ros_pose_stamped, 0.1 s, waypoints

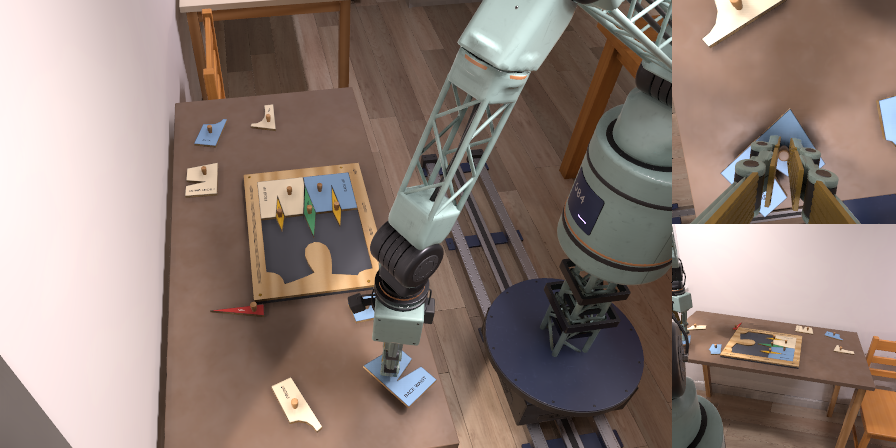R 681 344 63, 1 0 -100, -27 -96 0, 12. Camera 879 925 1123, -10 -67 -74, -99 15 0
pose: {position: {x: 0.6812, y: 0.3436, z: 0.0632}, orientation: {x: -0.991, y: 0.135, z: -0.003, w: 0.000}}
gripper: {position: 0.0115}

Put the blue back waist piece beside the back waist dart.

pose: {position: {x: 0.6825, y: 0.3324, z: 0.0832}, orientation: {x: -0.991, y: 0.136, z: -0.001, w: -0.002}}
gripper: {position: 0.0068}
